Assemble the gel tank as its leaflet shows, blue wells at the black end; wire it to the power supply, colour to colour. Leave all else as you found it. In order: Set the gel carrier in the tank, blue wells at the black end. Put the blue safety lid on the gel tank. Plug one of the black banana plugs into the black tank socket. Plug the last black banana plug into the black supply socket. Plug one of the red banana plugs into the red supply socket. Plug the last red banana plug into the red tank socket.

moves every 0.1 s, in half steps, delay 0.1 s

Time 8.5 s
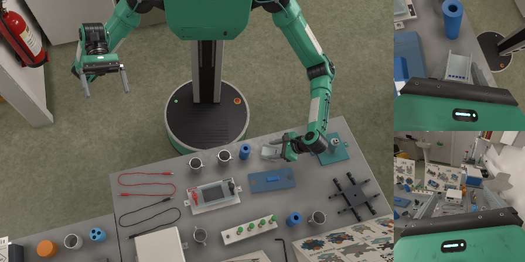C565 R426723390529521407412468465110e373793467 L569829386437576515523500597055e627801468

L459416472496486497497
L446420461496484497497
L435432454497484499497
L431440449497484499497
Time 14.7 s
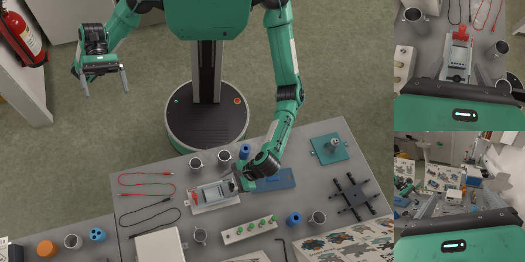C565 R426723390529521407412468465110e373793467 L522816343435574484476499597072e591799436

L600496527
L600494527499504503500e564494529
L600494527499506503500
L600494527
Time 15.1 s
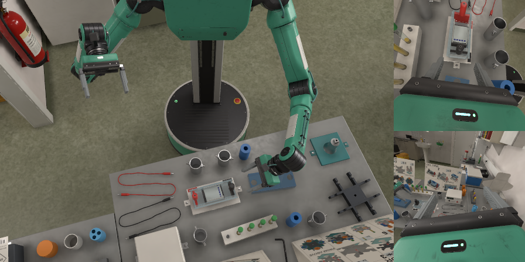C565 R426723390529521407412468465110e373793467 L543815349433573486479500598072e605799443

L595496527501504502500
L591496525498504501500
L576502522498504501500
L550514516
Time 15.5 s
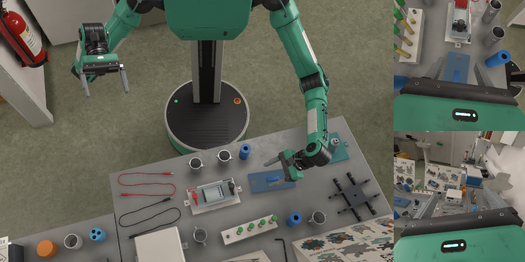C565 R426723390529521407412468465110e373793467 L565814354432572488482500598072e616798450

L527516508
L509510504
L501500502
hold
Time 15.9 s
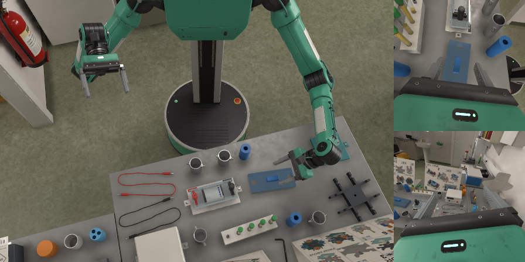C565 R426723390529521407412468465110e373793467 L572817356431572488483500599072e620798453

hold
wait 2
L498498501
hold
L499498503
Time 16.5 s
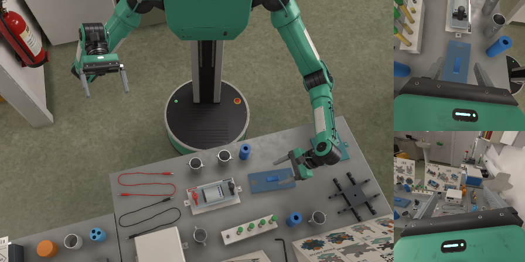C565 R426723390529521407412468465110e373793467 L572817356432572488483500599072e619797453

hold
hold
L493520499500502500500
L486542499
L483548498
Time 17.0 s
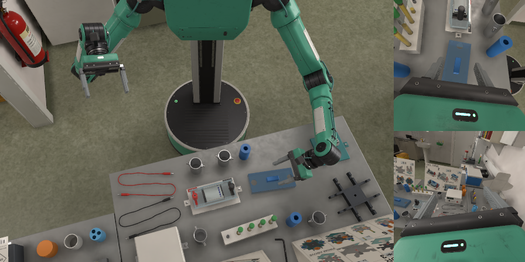C565 R426723391529521407412468465110e373793467 L571818356432572489484500599072e619798453

L490544499
L497536502
L499528503500500500500
L499514503
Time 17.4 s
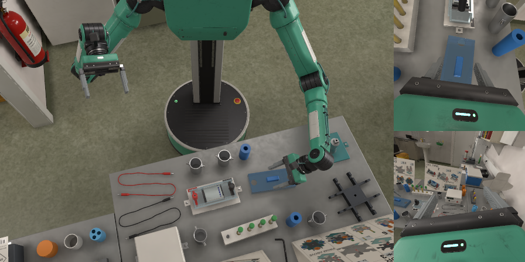C565 R426723390529521407412468465110e373793467 L569829355431572489484500599072e615801454

hold
hold
L501498502500500500492
hold
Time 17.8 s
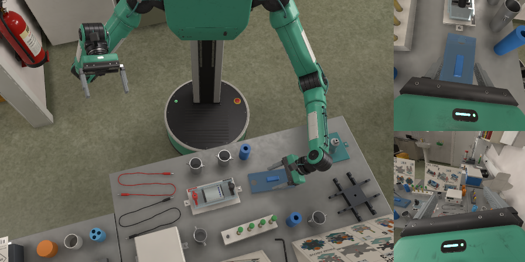C565 R426723390529521407412468465110e373793467 L569830355431572489484500599072e615801454

L501498502500500500492
hold
L499498503500500500492
hold
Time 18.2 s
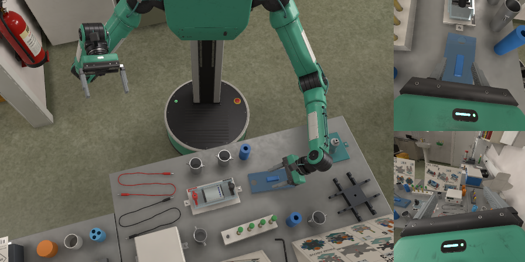C565 R426723390529521407412468465110e373793467 L569830355431572489484500599051e615801454

L501498502500500500492
hold
L501496502500500500492
hold
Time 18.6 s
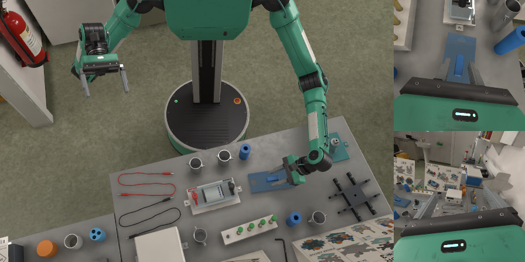C565 R426723390529521407412468465110e373793467 L569830355431572489484500599035e615801454

L499498503498500501492
hold
L501498502500500500492
L501498502
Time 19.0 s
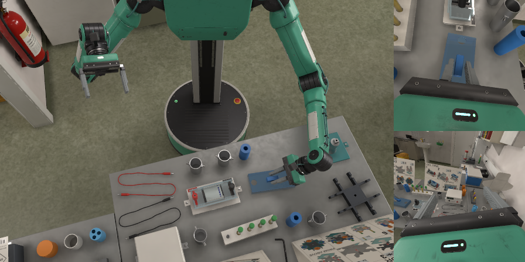C565 R426723390529521407412468465110e373793467 L569830355431572489484500599019e615801454

L499498503500500500492
hold
L501494502500500500492
L499474503
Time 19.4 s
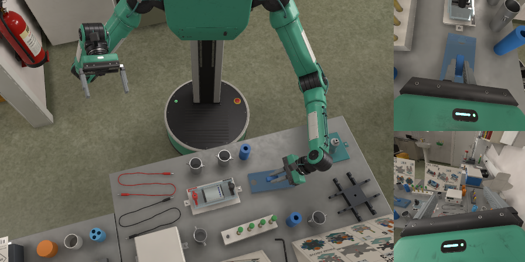C565 R426723390529521407412468465110e373793467 L569830355431572489484500599018e615801454

L496450505
L479432516
L460424527500498500500
L443424529500496500500
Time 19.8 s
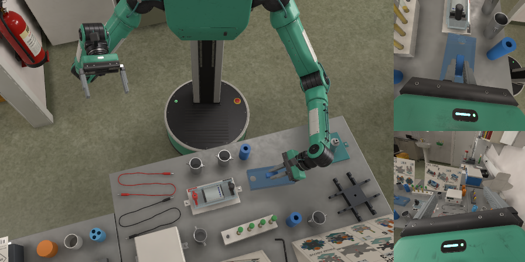C565 R426723390529521407412468465110e373793467 L565819357432572489484500599017e617800453

L429428525500496500500
L419436515501496502500
L413442505
L409450496498498501500
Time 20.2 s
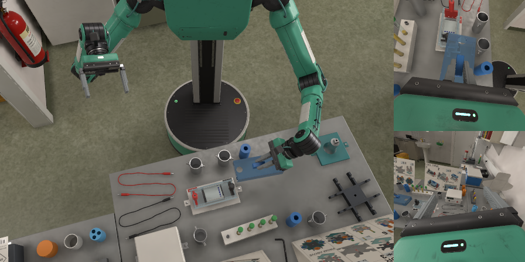C565 R426723391529521407412468465110e373793467 L549805361432572487481499598017e614800452

L406456488498496501500
L406466479
L406476470500496500500
L409492459500494500500
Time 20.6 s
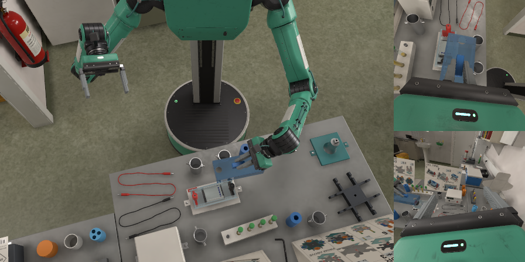C565 R426723390529521407412468465110e373793467 L526796356432572485478500598017e599798440

L415504449
L431520442498496501500
L449534441498494501500
L471540456
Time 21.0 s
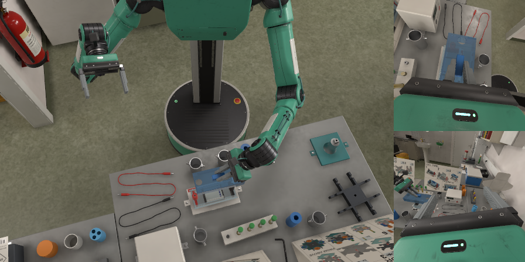C565 R425723390529521407412468465110e373793467 L510801344433572483475500597017e585795431

L491538475
L501524490498498501500
hold
hold
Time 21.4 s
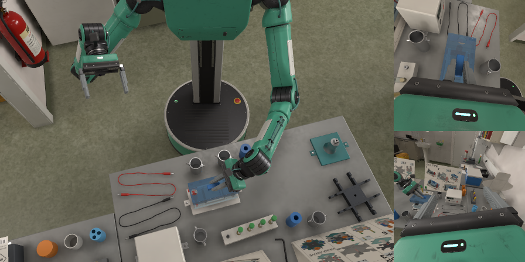C565 R426723390529521407412468465110e373793467 L508806340433572482474500596017e582795431

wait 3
L504498503
hold
hold
L504496503
Le504494495
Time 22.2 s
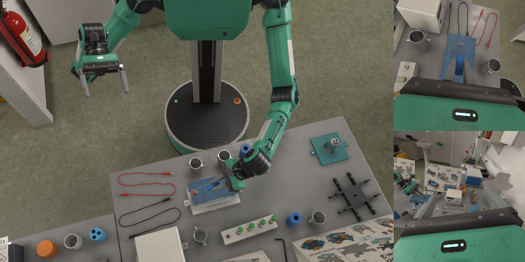C565 R425723390529521407412468465110e373793467 L508806340433572482474500596017e583795431

hold
L504504503
L503516501
L503524501502500499500
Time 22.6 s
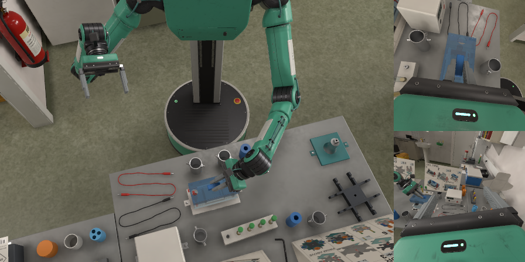C565 R426723390529521407412468465110e373793467 L509807340433572482474500596017e583795431

L502528503
L502530503
L502530503
L501526502
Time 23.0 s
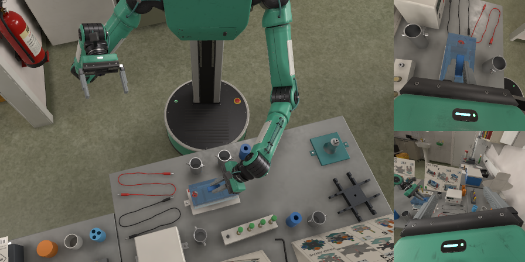C565 R425723390529521407412468465110e373793467 L509814340433572482474499596017e583797432

L502522503
L504518503
L503516501
L503510501
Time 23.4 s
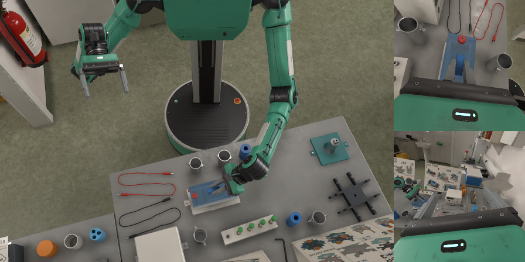C565 R425723390529521407412468465110e373793467 L509819340433572482474500597017e582798434

L502502503
hold
hold
R504498503500500500460 L502502503500500500523
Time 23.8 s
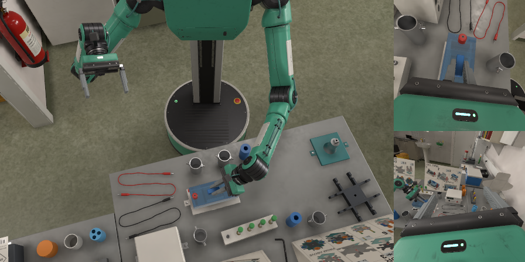C565 R425723391529521407412468465110e373793467 L508820340433572482474500596017e582799434

R504498503500500500460
R504496503500500500460
R502496503500500500468
hold
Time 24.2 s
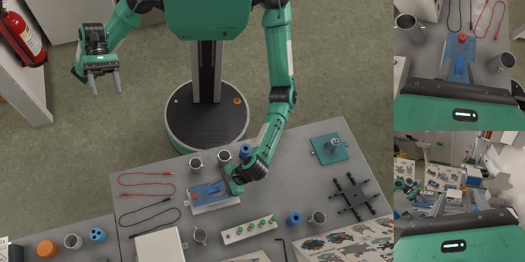C565 R426723390529521407412468465054e373793467 L509821340433572482474500596040e582799434

hold
R504502500 L503494501
R510522490503492501500 L506476503
R520544478507484501500 L515456506
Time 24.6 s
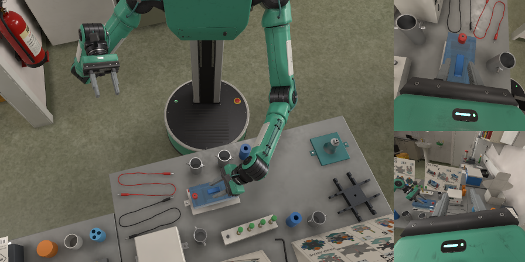C565 R426725389531522408413468463051e374794468 L509819340433572482474500596040e582799434

R529566466512478498500 L539448508
R535582456515474498500 L564452512
R537592452516470500500e523528512 L587462516e558490509
R537594452516470500500e521522504 L597472517e563492515
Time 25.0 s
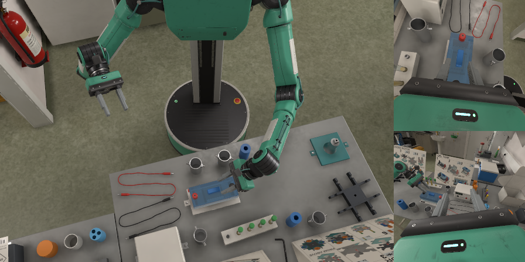C565 R432740381546530416420473447051e377799471 L519810342433572482473500596040e588797434

R536594453517470502500e519516497 L602476519
R534594454516470505500e517508486 L599476518
R534592454516470505500e520504478 L599476518500502500500
R533594452516470505500e522502469 L599476518
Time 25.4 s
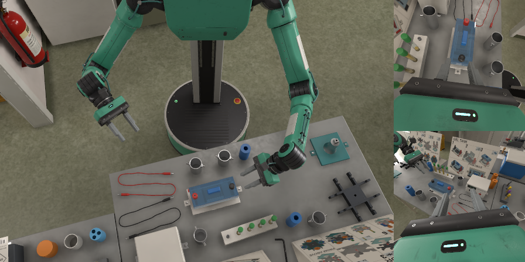C565 R440761370563540433435480427051e381802471 L540805345433572482474500596040e602796439

R531592453515470506500e524500461 L599476518
R532594455516472507500e528498455 L599476518
R529592454514472508500e532492450 L598476519
R529592454514472508500e535488444 L592478517
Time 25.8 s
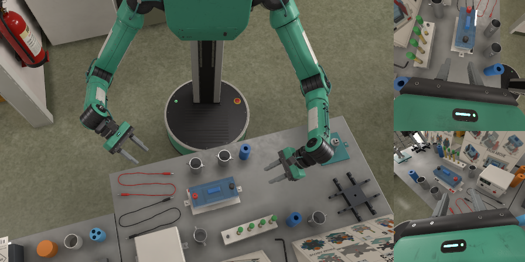C565 R447782359574550454454487412051e386803463 L562800349433572482474500597040e614794444

R528592455513474511500e539484439 L575482516
R528594455513474511500e544482435 L556486510
R527592453511472512500e550476429 L531490506
R526592451511472512500 L509496504
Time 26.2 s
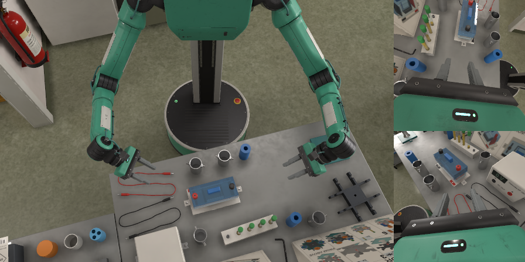C565 R453803348577559476475493403051e394800451 L577796351433572482474500597040e622790448

R525588454510476513500
R521586459510478513500
R514572472506484510500
R508552486503490505500
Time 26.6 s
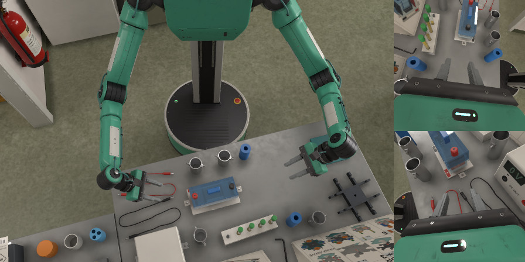C565 R459822338574567496495499400051e406792435 L578796351433572482474500597040e623790448

R501528497
R498508501
hold
hold
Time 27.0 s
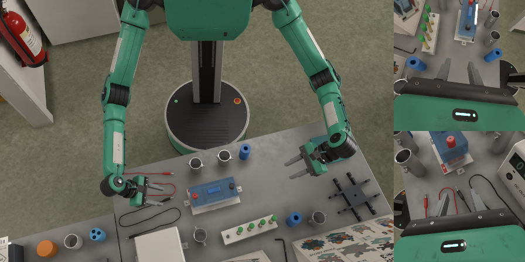C565 R460828336574568498498500400051e411789431 L578796352433572482474500597040e623790448

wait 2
R499496503 L497498502
hold
R497496504 L497498502
hold
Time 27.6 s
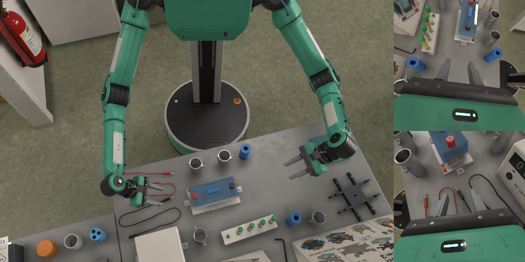C565 R460828336573568498497500400051e411789431 L577796351433572482474500597040e623790448

hold
hold
R495516496498502501478
R491534489
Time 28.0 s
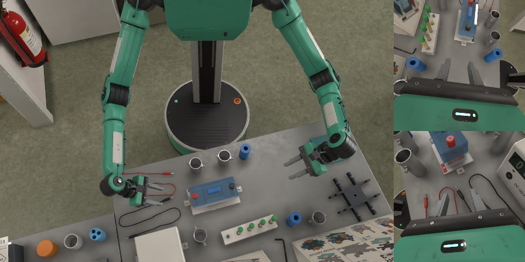C565 R459829336573568497497500400038e411789431 L577796351433572482474500597040e623790448

R492538490
R498532497
R508522502
R517512509
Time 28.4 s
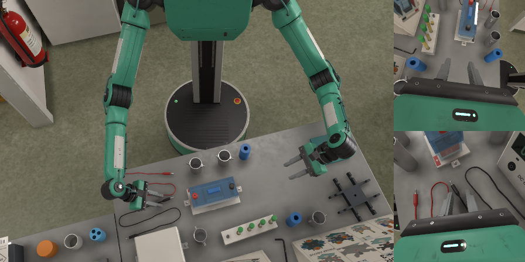C565 R459837334573568497497500400029e414788429 L577796351433572482474500597040e623790448

R523506512
R526502513
R517500511
hold
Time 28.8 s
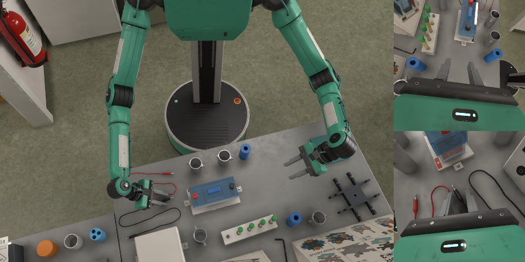C565 R463838336573568497497499400028e415790431 L577796351433572482474500597040e623790448

hold
hold
R499498503
R499498503500500500472
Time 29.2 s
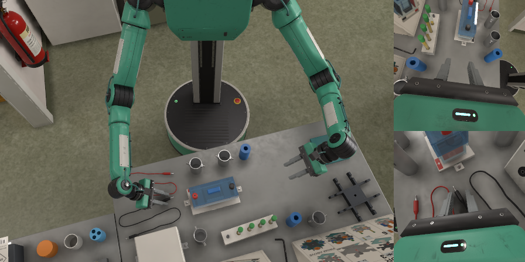C565 R464838336573568497496500400028e415791431 L577796351433572482474500597040e623790448

hold
hold
hold
R499484503501500502500
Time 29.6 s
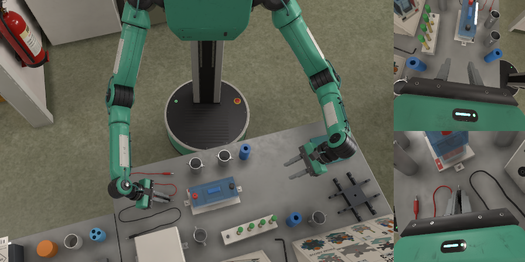C565 R464838336573568497496500400010e415791431 L577796351433572482474500597040e623790448

R501460502500498504500e503492494
R505442504499492510500e502482487
R511440508499484519500
R518442508499480528500
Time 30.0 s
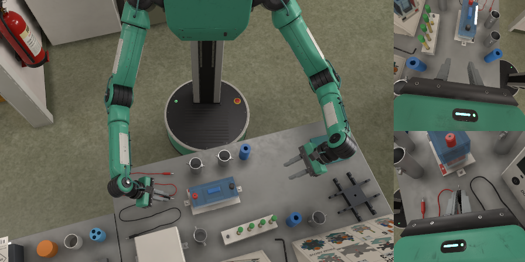C565 R465829337569572500501499400010e414790430 L577796351433572482474500597040e623790448

R525444509499478530500 L499498503
R531446510497476531500
R534444511496476530500
R539444513495478528500
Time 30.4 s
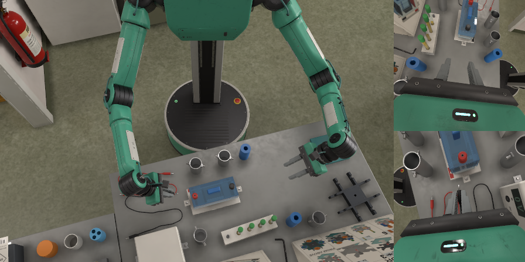C565 R471818338550586509518500402010e416781424 L577796351433572482474500597040e623790448

R544446512493478529500
R550450511491476530500
R554452511490476528500
R555456513489476529500e554466477
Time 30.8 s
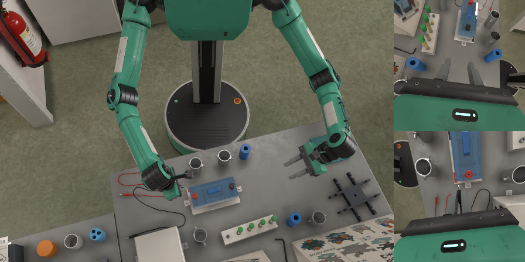C565 R481807340527596510535500406010e422772418 L577796351433572482474500597040e623790448

R555458513488478527500
R560462513485478527500
R560468513485476527500
R560474513485476527500
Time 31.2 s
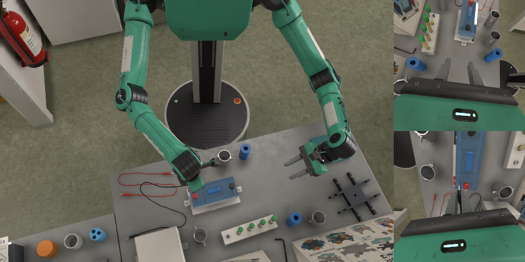C565 R496798343503600501553500415010e435764413 L577796351433572482474500597040e623790448

R559478511482478526500
R559484511481478524500
R559488511480478522500
R556494510479476521500e543474495
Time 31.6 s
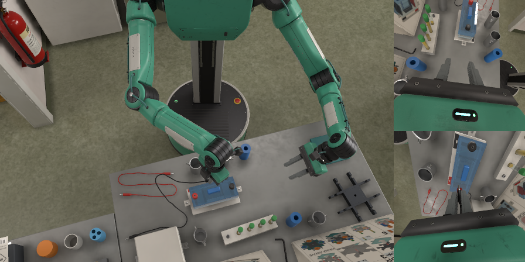C565 R507795345486598489565500424010e443759411 L577796351433572482474500597040e623790448

R551500509478476522500e539476496
R546506509478478522500e539488501
R546510509477478520500e532482500
R541516507476476518500e526478497
